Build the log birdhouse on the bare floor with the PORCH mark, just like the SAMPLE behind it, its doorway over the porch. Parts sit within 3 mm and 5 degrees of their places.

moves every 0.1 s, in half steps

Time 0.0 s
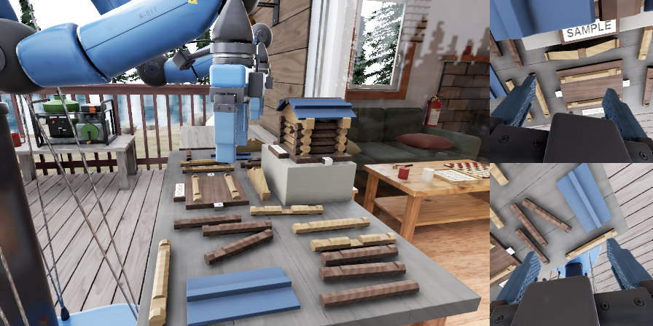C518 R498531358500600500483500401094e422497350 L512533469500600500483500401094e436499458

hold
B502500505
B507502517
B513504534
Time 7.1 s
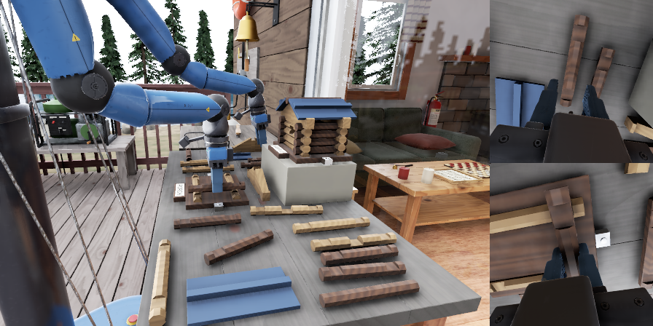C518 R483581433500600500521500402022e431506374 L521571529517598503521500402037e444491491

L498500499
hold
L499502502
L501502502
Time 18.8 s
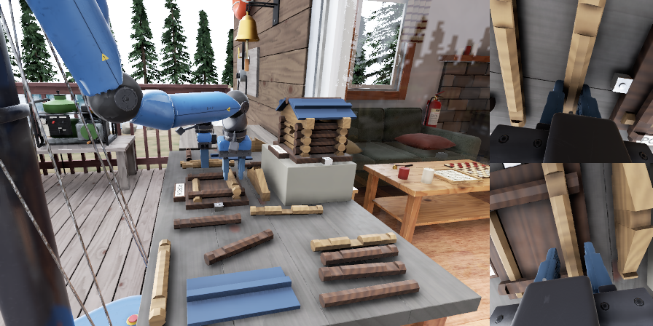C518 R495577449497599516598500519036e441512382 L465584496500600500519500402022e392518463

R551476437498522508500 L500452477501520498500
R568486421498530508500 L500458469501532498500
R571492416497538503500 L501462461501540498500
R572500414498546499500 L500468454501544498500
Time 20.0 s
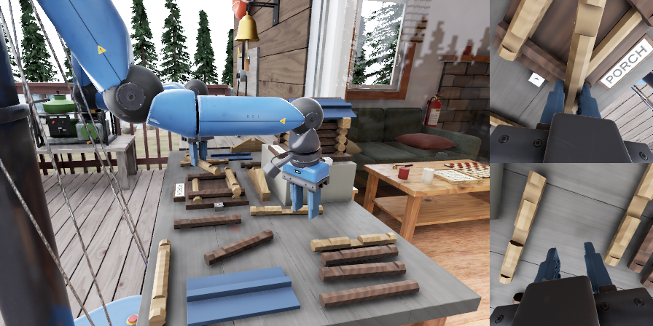C518 R542578392513599511560501420036e455510369 L465573464501600500420501440022e384517465

R570508412499552498500 L498512448500552500500
R570508414498546499500 L498514454500546500500
R567506417498542499500 L499516458499540502500
R555506430498534499500 L501514465499534502500
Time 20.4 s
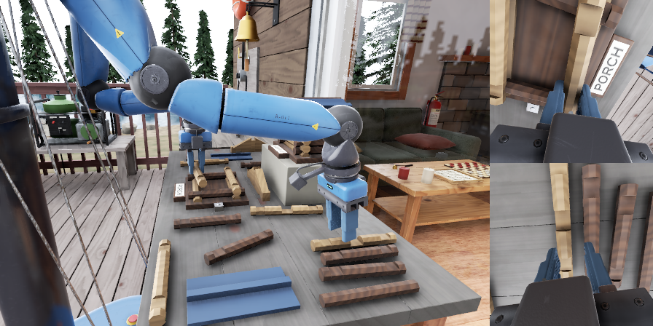C518 R556580374516599505529500404036e468503364 L465576454500600500404500471022e385517466

R541504449500524500500 L499512475500526500500
R522500473501514498500 L499506487498514499500
L499502498
hold
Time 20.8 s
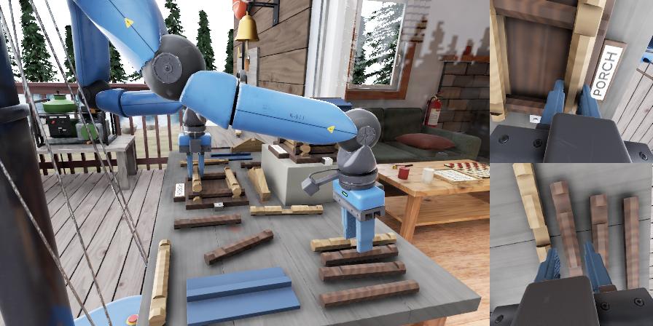C518 R561581368517598504520500402036e474499362 L465578451500600500402500480022e386517467

R499498502
hold
R500502500 L501500498
R500514500 L500506500
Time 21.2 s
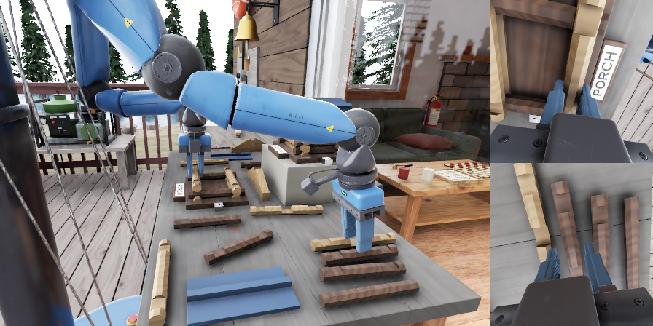C518 R561581368517598504521500402036e474499362 L464578451500600500402500479022e386517467

R499524502 L500514500
R499528502 L498516499
R499530502 L498514499501500498500
R500526500 L499512502
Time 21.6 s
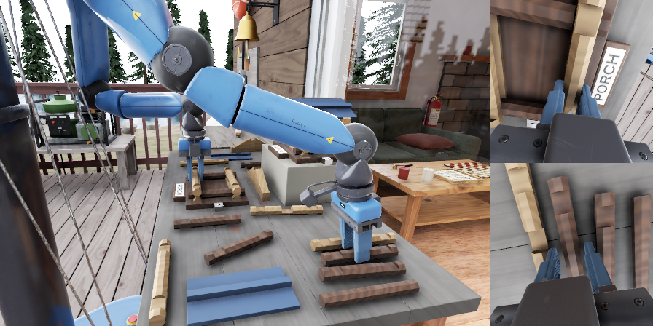C518 R561588369517598504521500402036e478496363 L464582451500600500402500479022e386517467

R500520500500500500464 L500512500500500500514
L500508500
hold
R498500499
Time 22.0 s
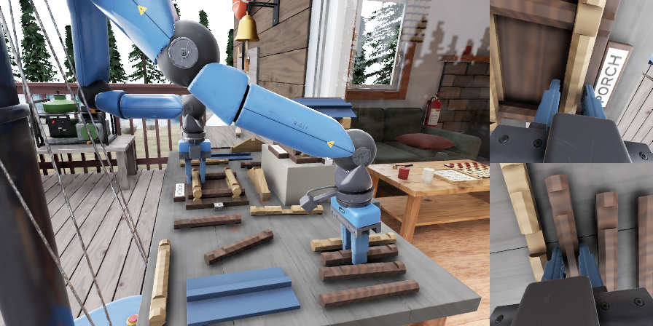C518 R561590369517598504521500402023e480494363 L464583451500600500402500479032e386517467

hold
hold
R500496500 L500496500
R500478500 L500478500
R497458503 L501462502500498500500
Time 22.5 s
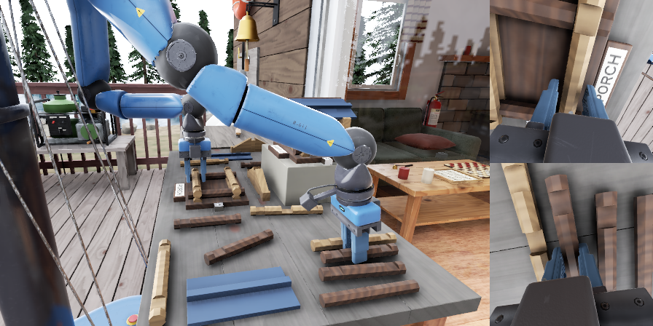C518 R561588369517598504521500402022e478496363 L465581451500600500402500479036e386517467

R473456522 L509460513500490500500
R447460541502500501500 L518466524500484500500
R427470554 L529470537500474500500
R418478564 L542472549498466501500
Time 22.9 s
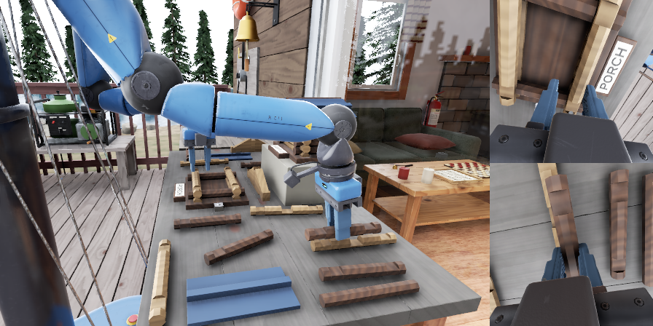C518 R551579376517598504520501402022e462506365 L469573456501600500406500467036e389517466

R412486569 L550476560498458501500
R412488571 L558480568500452500500
R412490569501500502500 L563484573500448500500
R412492569 L563488578498446501500
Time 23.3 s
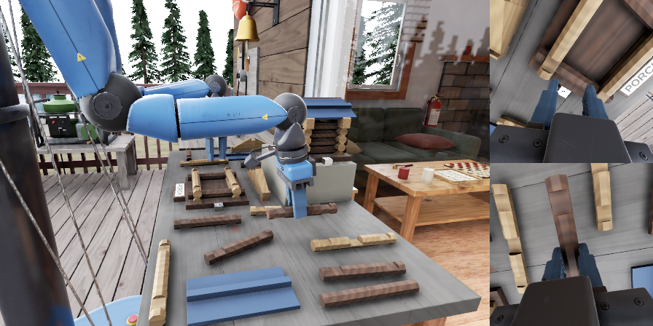C518 R532576391517598504520501402022e445514367 L481569471500600498423499436036e401518465

R410492570 L567494581498444501500
R410492570 L569498581500444500500
R412492571500498500500 L569502581500444500500
R412492571 L567506579500444500500
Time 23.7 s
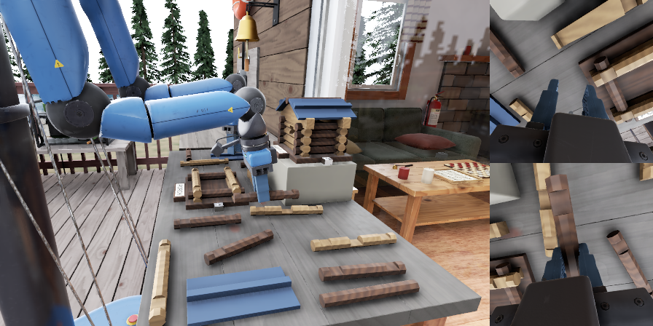C518 R512574407517598504521501402022e431517366 L496568489500600496457497410036e418515471

R412492569499500502500 L566512576502446501500
R414492570 L561520573502448501500
R414496570500500500500 L556530566504452501500
R414504570 L552538560504458501500
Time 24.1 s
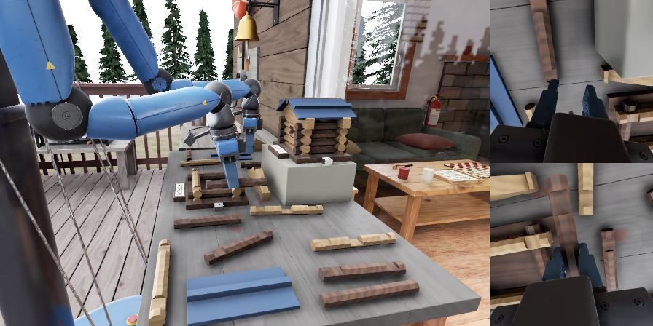C518 R495572420517598504521500402022e425517365 L508572504501600497491497400036e434508479

R427510561 L542540549504466501500
R443514547 L532538540504472499500
R465510528 L519526522504484499500
R487504511 L507510506
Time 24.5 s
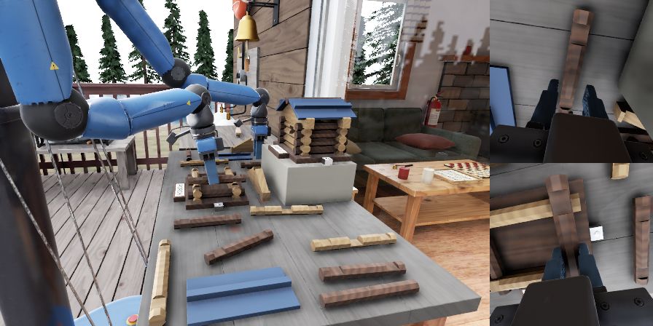C518 R481574432517598503521500402022e423517365 L516581514500600499516499401036e445501485

hold
hold
R500508500 L500512500500500500500
R499516502 L502526501
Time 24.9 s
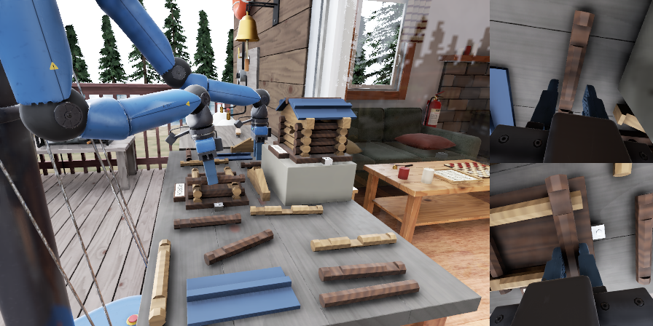C518 R480575432517598504521500402022e423517365 L517582514500600500516500401036e446500485

R499516502 L500532500
R501514502 L500532500
R500514500 L500526500
R498512499 L499516498
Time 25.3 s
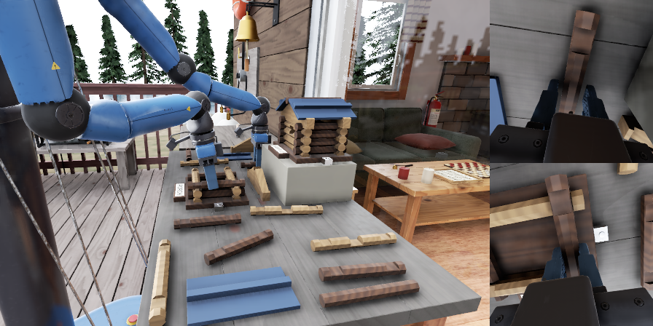C518 R480579432517599504521500402022e423517366 L517589514500600500517500401036e449497487

L499508498
L500502500
hold
R500502500500500500514 L500500500500500500464
hold
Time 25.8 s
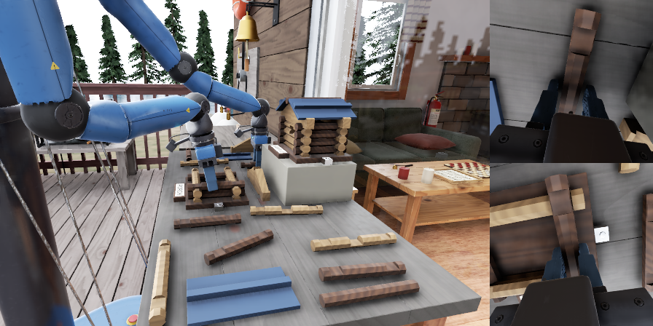C518 R480580432517598504521500402022e423517365 L517590514500600500517500401036e450496487

hold
hold
hold
hold
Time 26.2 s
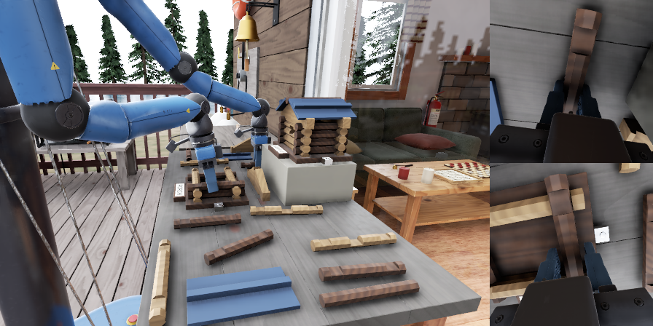C518 R480580432517598504521500402036e423517365 L517590514500600500516500401022e450497487

R500494500 L500496500
R501476498 L500476500
R502460499 L497458497
R514462494499502502500 L472460480500498500500
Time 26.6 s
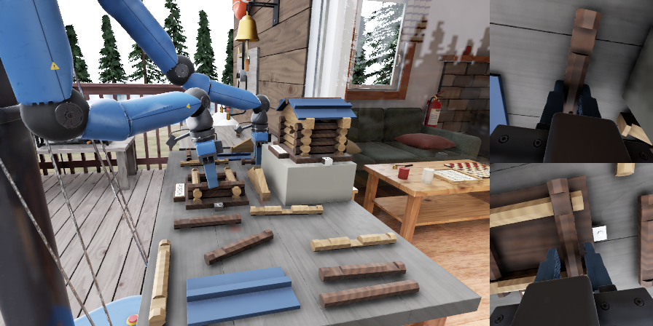C518 R480575432517598504521500402036e423517365 L517585514500600500517500401022e447499485

R528470487499504504500 L447470460502498501500
R545478481500504506500 L428476447501498502500
R559486475500504508500 L418476438501496502500
R573498468500506508500 L413478432501496502500
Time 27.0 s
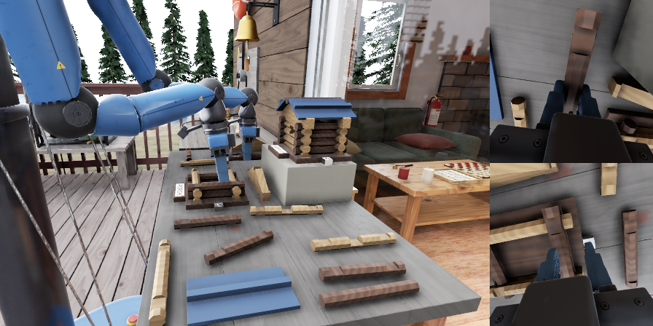C518 R490570428513599503518501402036e427517368 L502579503500600501519501402022e428511476

R580508466500508508500 L415482426499496502500
R582518467498508508500 L422480422
R584524467497508510500 L430476416
R579528468497506510500 L435480413498500499500
